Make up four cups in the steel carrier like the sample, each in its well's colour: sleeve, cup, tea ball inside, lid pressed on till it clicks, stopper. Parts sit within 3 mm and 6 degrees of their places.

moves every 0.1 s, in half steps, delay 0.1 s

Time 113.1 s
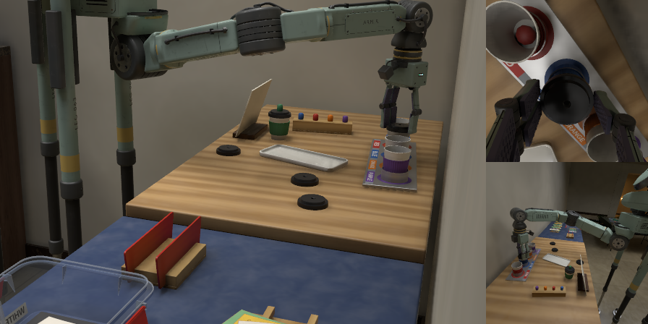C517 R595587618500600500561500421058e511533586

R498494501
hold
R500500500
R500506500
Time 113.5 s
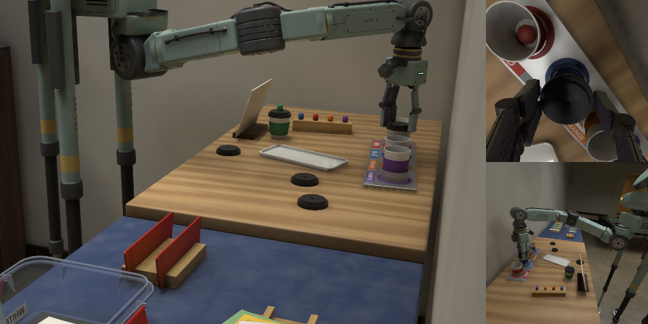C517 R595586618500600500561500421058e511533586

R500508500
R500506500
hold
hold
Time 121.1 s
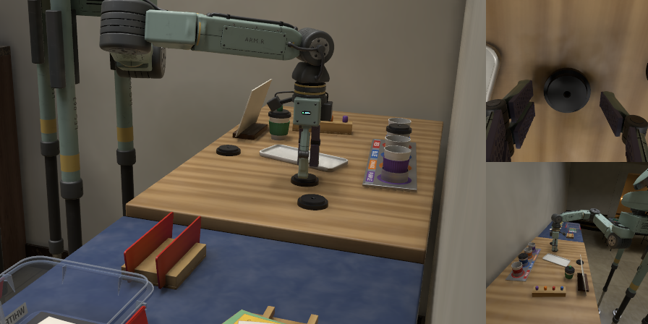C517 R537600571500600500479500402073e448529552

R500520500
R500512500
R500504500
hold
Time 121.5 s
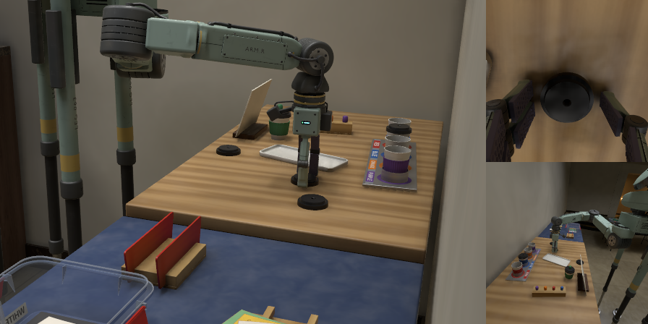C517 R537604571500600500479500402073e449532552

R500500500500500500482
hold
hold
hold
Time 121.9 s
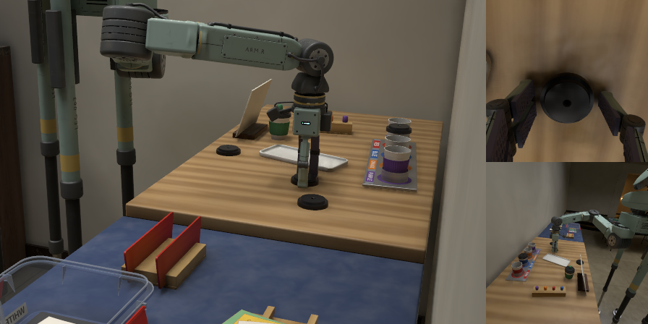C517 R537604571500600500479500402067e449532552

hold
hold
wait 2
R502478499
R509456500
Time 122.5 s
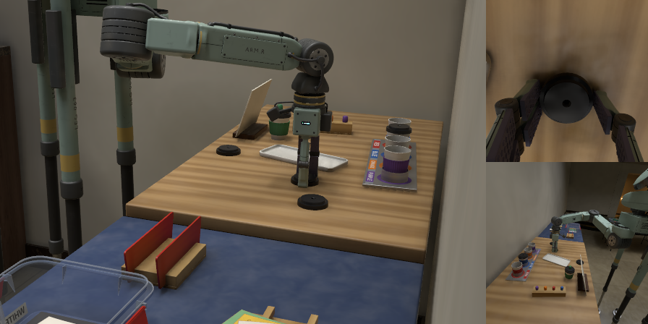C517 R537604571500600500479500402058e449532552

R533446502e529474511
R559448503e557474516
R578454504e574484518
R588456505e583490522
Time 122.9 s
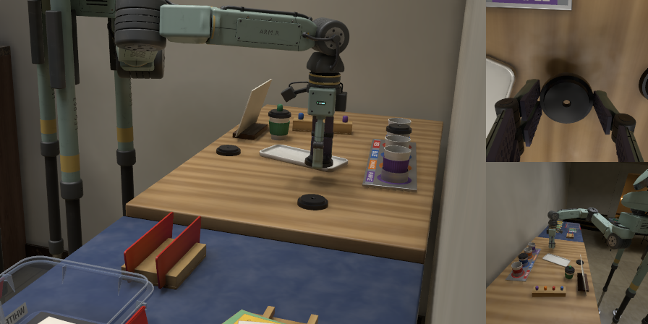C517 R546592572500600500479500402058e455527554

R589458507e586492527
R592462508e587496531
R593464507e588496538
R593468505e589498544
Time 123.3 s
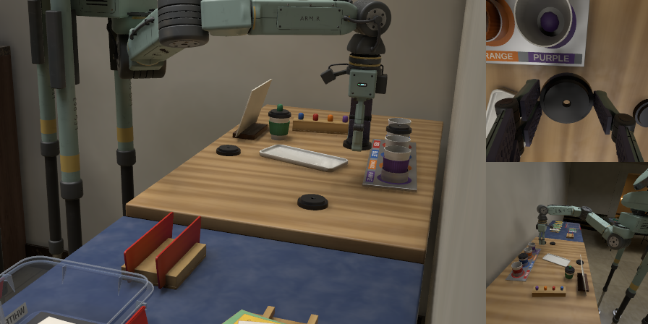C517 R566583574500600501479500402058e474526560

R585478505e583504545
R576492505e572510542
R548512503
R521528500
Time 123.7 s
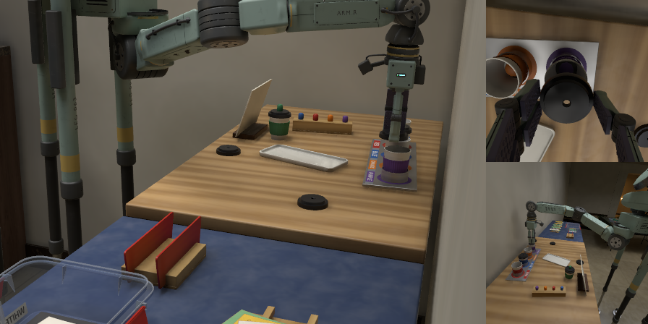C517 R583580575500600501479500402058e492527570

R505524497
hold
hold
hold
R499510498
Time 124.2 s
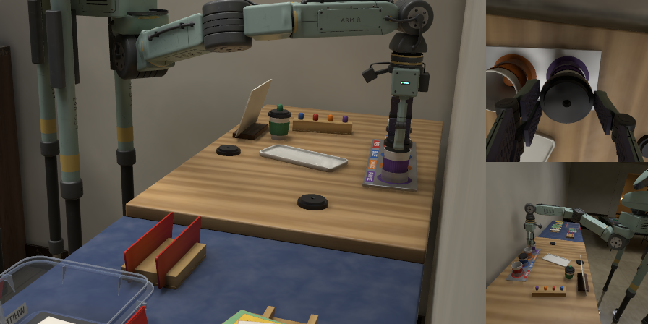C517 R584583575500600500479500402058e494529570

R499518498
R499518498
R500514500
hold
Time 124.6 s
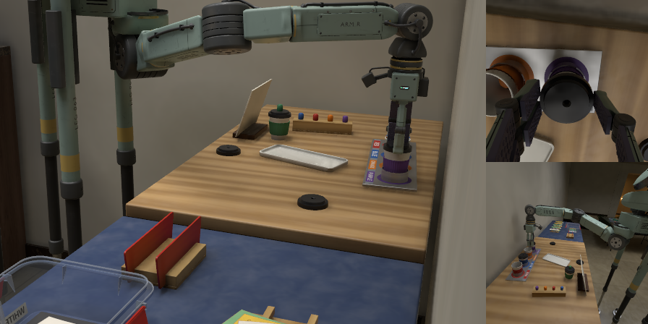C517 R584586574500600500479500402058e494531570

R500504500
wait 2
R501502502
R501502502500500500510
R500502500500500500509
hold
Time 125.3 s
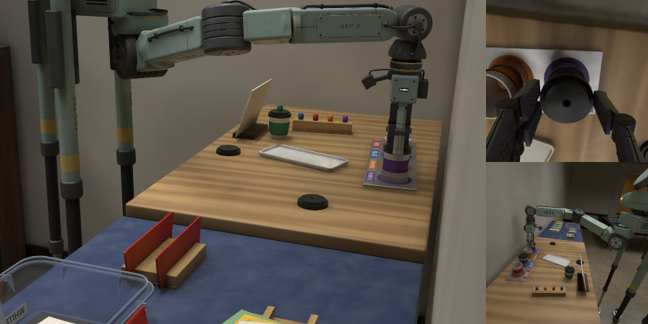C517 R584587575500600500479500402058e494531570

hold
R500496500
R500482500
R501468502
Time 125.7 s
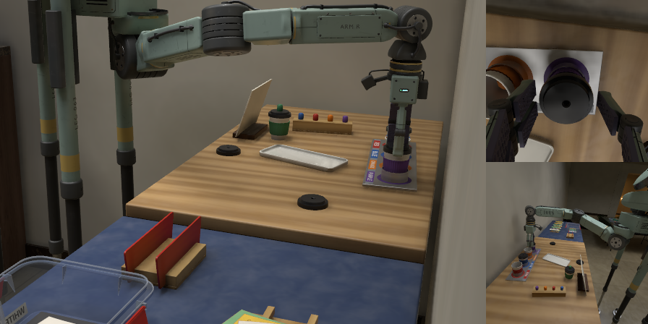C517 R584587574500600500479500402067e494531570

R501474502
R500488500
hold
hold
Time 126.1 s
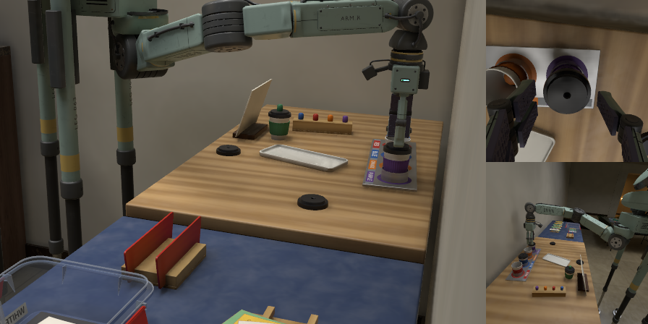C517 R584582575500600500479500402067e494529570

R500498500500500500463
hold
hold
hold
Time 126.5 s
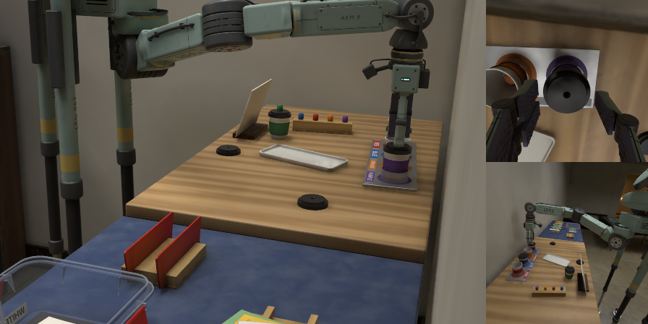C517 R584582575500600500479500402059e494529571

hold
hold
hold
hold
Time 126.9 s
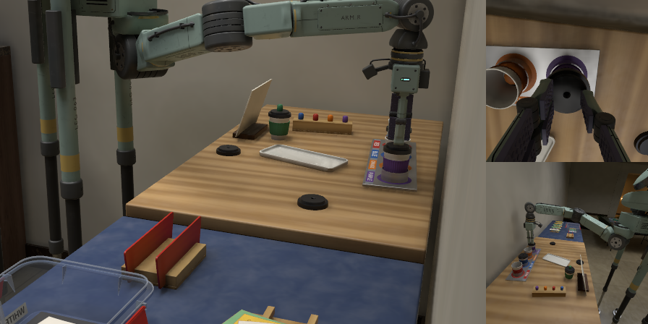C517 R584582575500600500479500402030e494529571

R500502500
R500510500
R500516500e500500500
R500512500
hold
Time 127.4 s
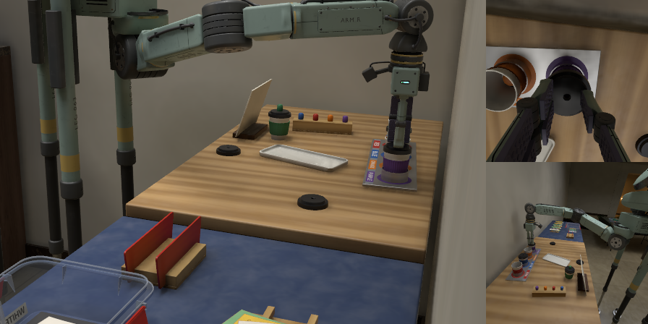C517 R584583575501600500479500402030e494529570

hold
R500510500
R500516500
R501520497
R501522497
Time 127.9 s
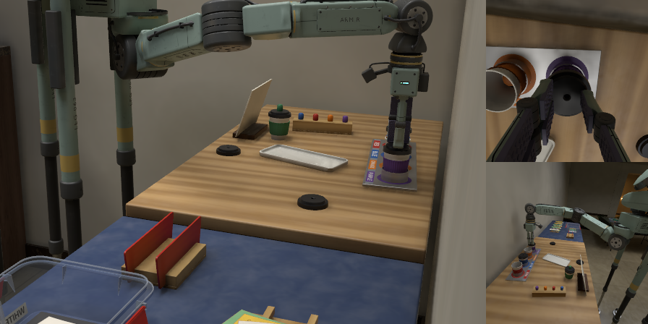C517 R584583575501600500479500402030e494529570

R500522500
hold
hold
R499500498
R494480494501500502540
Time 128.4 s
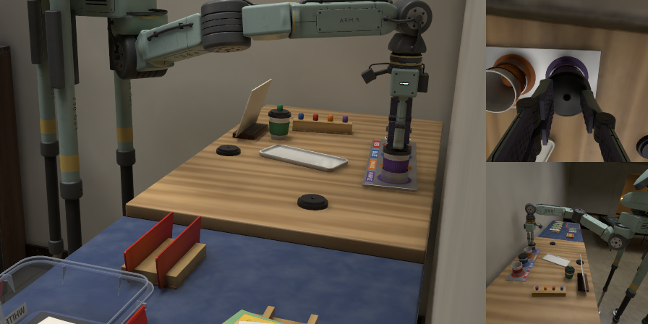C517 R584584575501600500479500402030e494530570

R478470481501500502540
R456472467500500500540e460478479
R438490455500500500535e436484465
R428506446e426494459
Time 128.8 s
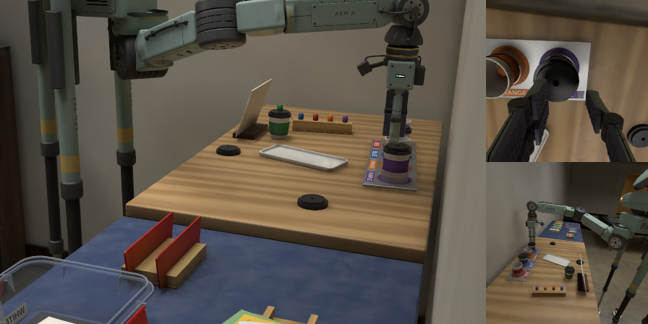C517 R578579569500600500479500402051e485526566

R425516444e423500461
R426522446e423504465
R426526446e425508469
R425530444e427510472
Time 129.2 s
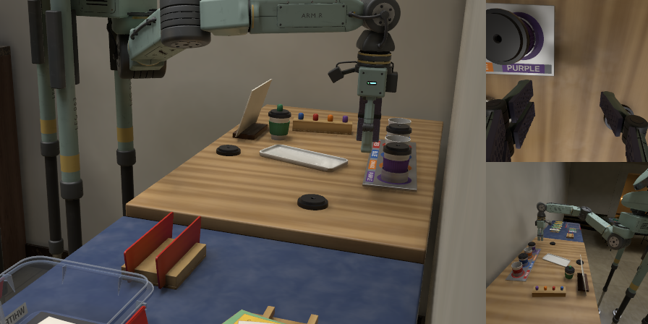C517 R563582559500600500479500402073e473526559

R425532444e427512477
R428534446e432514481
R432538449e436518484
R437544453e442520487
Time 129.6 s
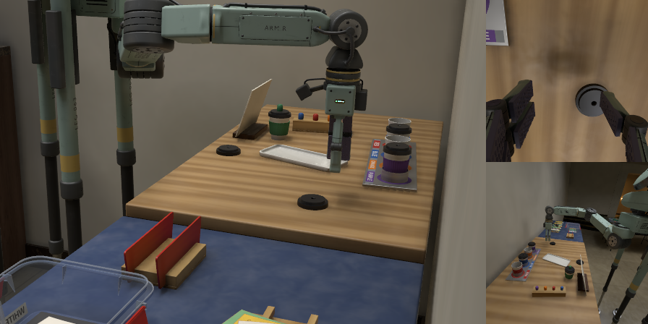C517 R547589546500600500479500402073e457529554

R459544468
R480538486
R495524496
hold
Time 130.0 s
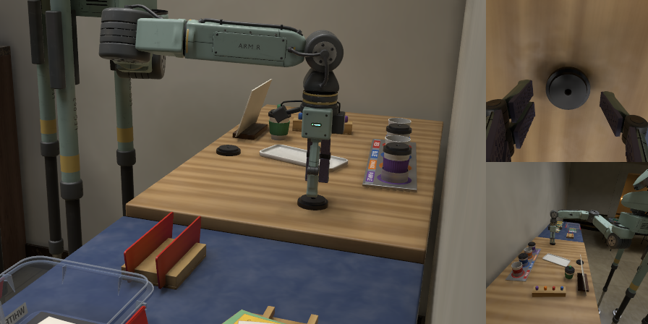C517 R538598539500600500479500402073e448533551

hold
hold
hold
R500512500
R500524500
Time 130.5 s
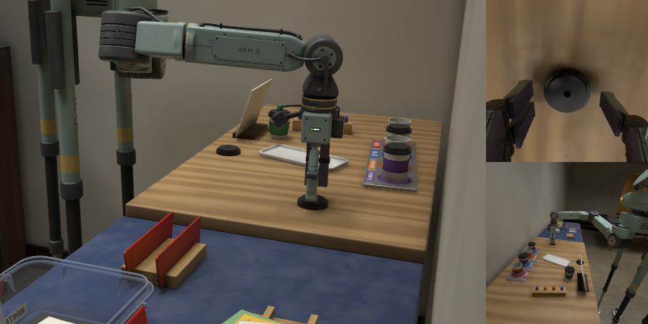C517 R538599539500600500479500402073e448534551

R500526500
R500520500
hold
hold
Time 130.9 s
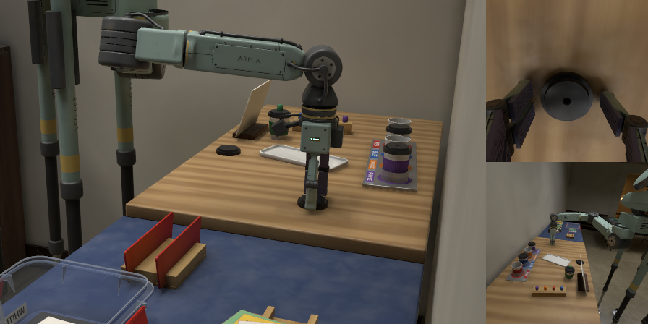C517 R538604539500600500479500402073e448537551

R500500500500500500482
hold
hold
hold
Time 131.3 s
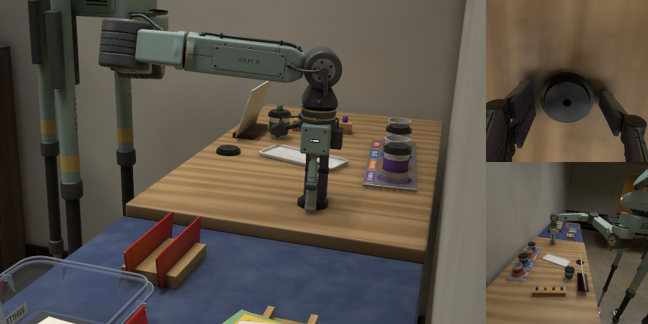C517 R538604539500600500479500402069e448537551

hold
hold
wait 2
R504480502e502484503
R511458512e508474507
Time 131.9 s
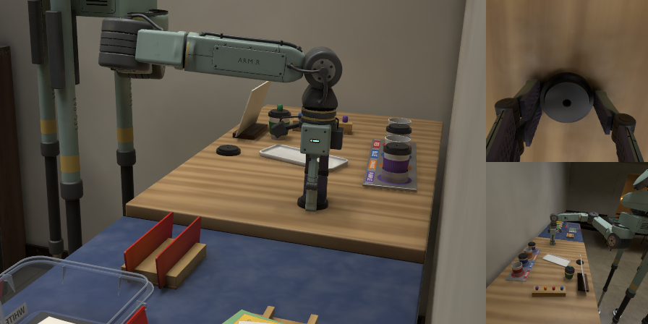C517 R538604539500600500479500402058e448537551

R531450535e526474509
R551452554e545478511
R563456568e559478515
R565458571e564476519
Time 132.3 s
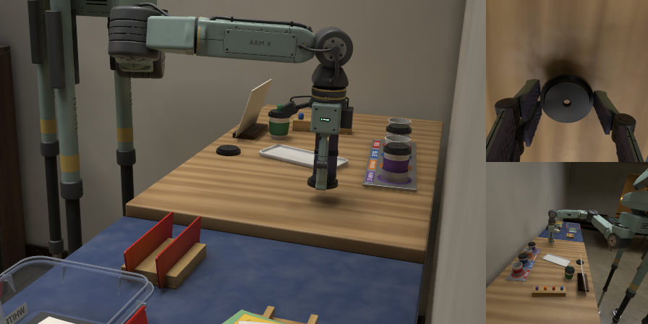C517 R544594546500600500479500402058e454531553

R570458575e568476523
R570460575e568482526
R566462573e567484529
R570462575e570484534
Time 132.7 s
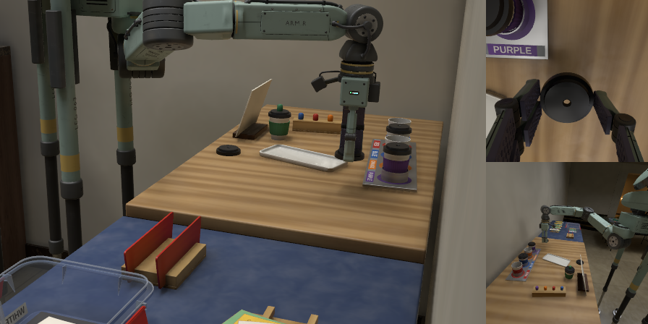C517 R559585562499600500479500402058e469527558

R570462575499500498500e573486539
R570466575e573488544
R571472577e576492549
R571480577e576496553
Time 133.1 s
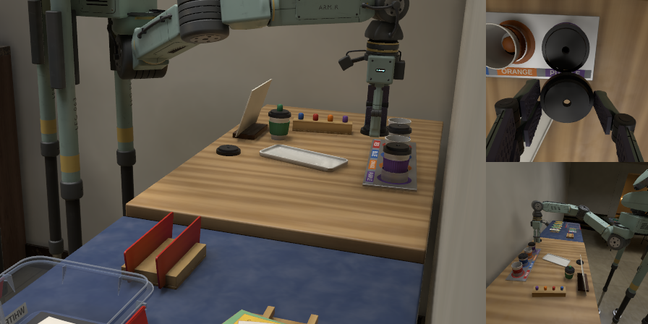C517 R574577579500600500479500402058e485524566

R564502569e567504549
R555522556
R533540534
R513546515
